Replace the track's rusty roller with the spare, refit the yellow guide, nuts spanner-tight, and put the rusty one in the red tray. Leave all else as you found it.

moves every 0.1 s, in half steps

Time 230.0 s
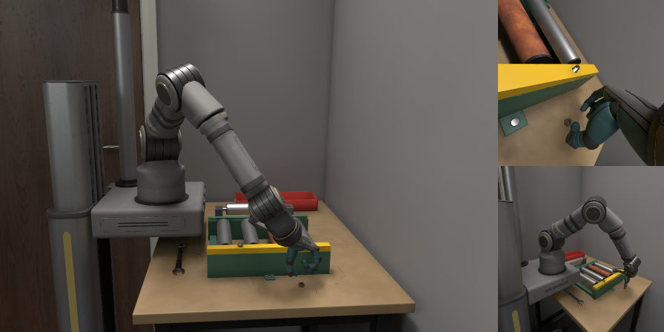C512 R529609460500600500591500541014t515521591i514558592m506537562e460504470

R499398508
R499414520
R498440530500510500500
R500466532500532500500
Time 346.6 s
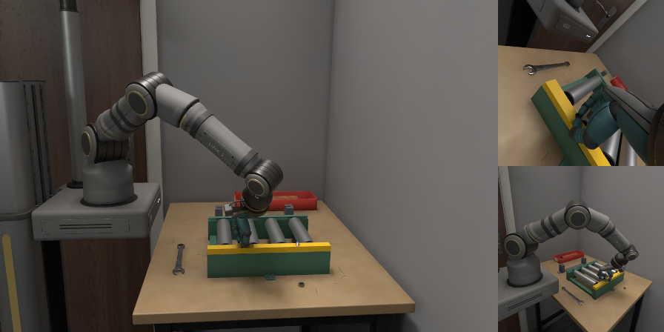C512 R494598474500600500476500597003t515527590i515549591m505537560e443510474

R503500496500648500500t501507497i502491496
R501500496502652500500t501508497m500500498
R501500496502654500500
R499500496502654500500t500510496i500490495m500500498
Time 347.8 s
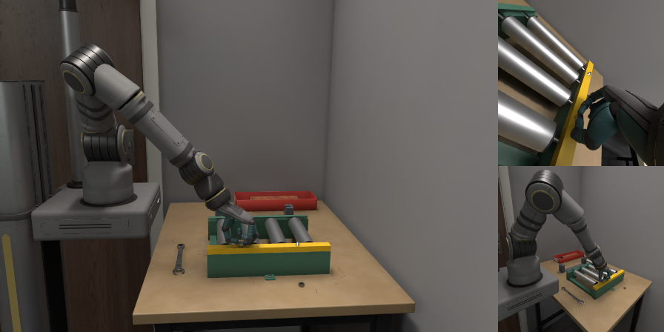C512 R493598474498600501597502478003t513528588i516550593m505538555e412496468

R501496496499638496500t504513495i503483490m500500499e523564451
R500496498497646496500
R500498498496650497500t502515493i504483488m500500498e601538501
R500498500498652498500
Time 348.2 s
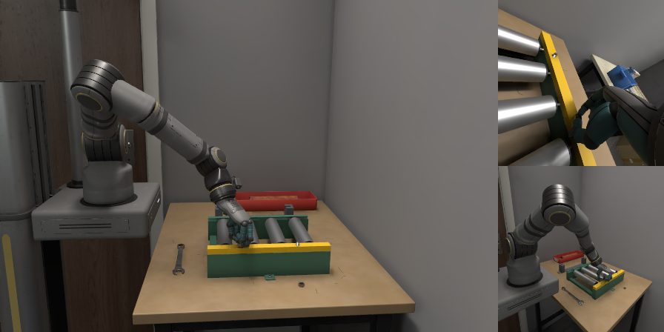C512 R493598473500600501552501415003t514527590i515548593m505538554e419505463

R500500502498652500500t502517491i504483488e611548517
R500500502498652500500
R499500504498652502500e594560521
R501500504498652502500
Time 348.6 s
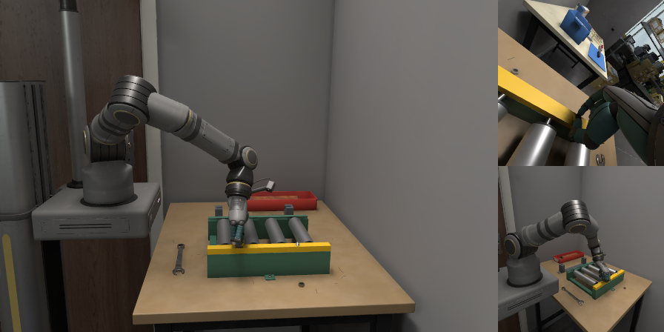C512 R493598473500600501482501402003t514527590i515548593m505538553e435512466

R501502504500652502500
R502502502500652500500e555542523
R504502503500652500500
R504502503498652500500
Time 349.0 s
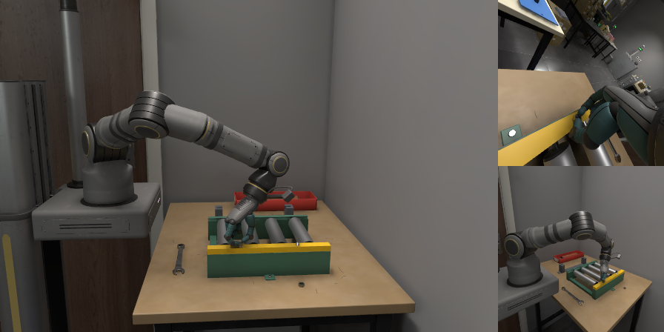C512 R493598474500600500410500456003t514527590i515548593m505538553e445520469

R504502503498652500500
R504502501500652500500t502517490
R506502501500652500500e476532469
R506502499500652500500e457528456
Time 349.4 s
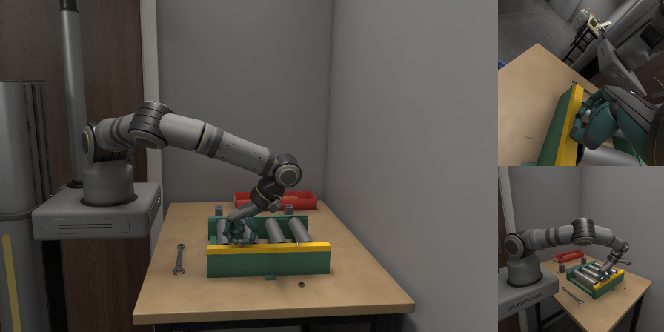C512 R493598474500600500404500527003t514527590i515548593m505538553e445525467

R506502499500652500500t501517491i503484489
R504502499500622500500t500508496i501492495
R504502499502576500500t500499500i499500500
Ri500501500
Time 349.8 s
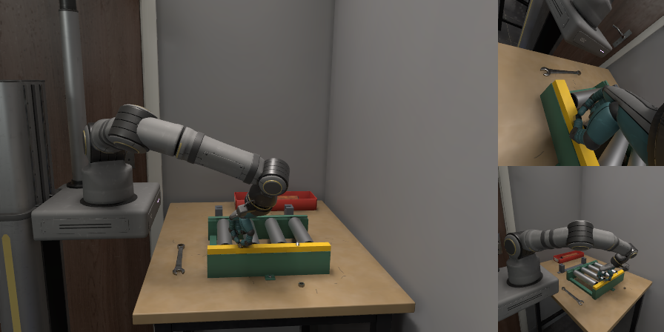C512 R493598474500600500445500584003t513527590i515549593m505538553e437527460

R502502498500510500500t501498500i500502500
R502500498500488500500t501497500i500503499
R500500500500464500500t500496500i499504499
R500500500500428500500t500492502i499510499m500499504
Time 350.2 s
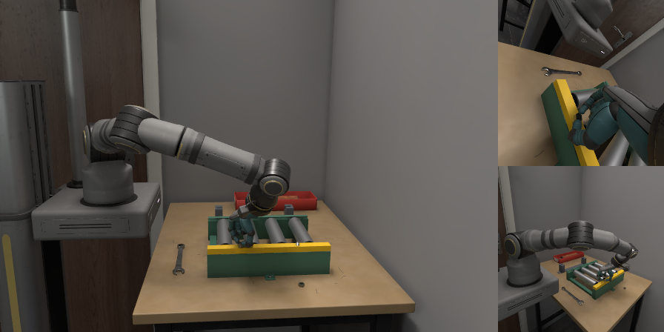C512 R493598474500600500439500579009t514524590i515553592m505538553e437527461

R500500502500394500500t500495501i499508500m500499506
R500500500498370500500t500498500i500505499m500499506
R498498500498356500500m500500505
R498498500498352500500i500499500m500500504
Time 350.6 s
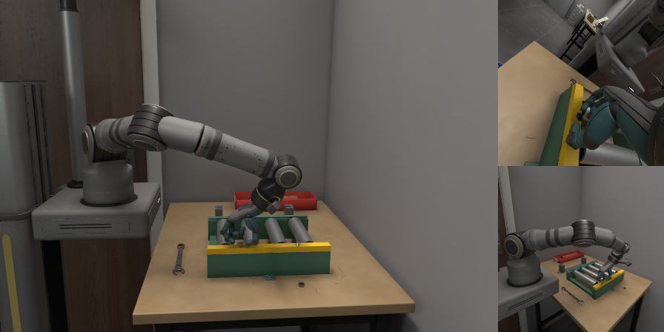C512 R493598474501600500402501522015t514520590i514559591m505536560e445527466

R498498500500352502500i500499500e514456530
R498498498500352502500
R498498498500350502500
R498498498500350502500
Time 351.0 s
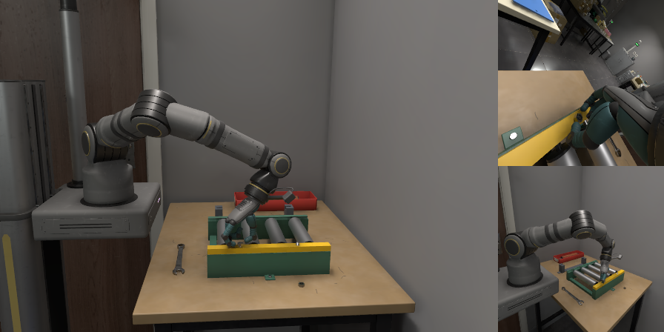C512 R493598474501600500418500443014t514521590i514558592m505536562e446519470

R498498498500350500500
R500500498500352500500e441440490
R500500498500352500500
R502500498498352500500e418446481
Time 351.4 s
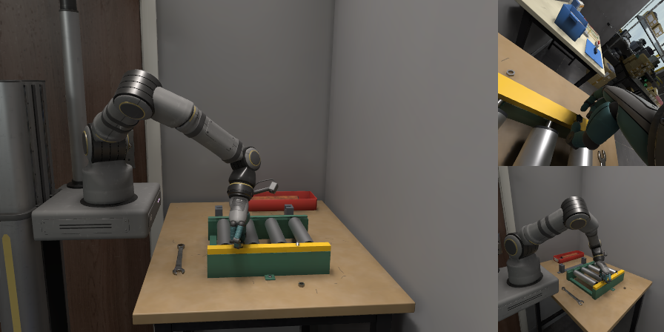C512 R493598473501600500486500401014t514521590i514558592m505536562e437509469

R502498500498350500500
R502498500500350500500e397454482
R500500502500350502500
R500500502500350502500e397472488
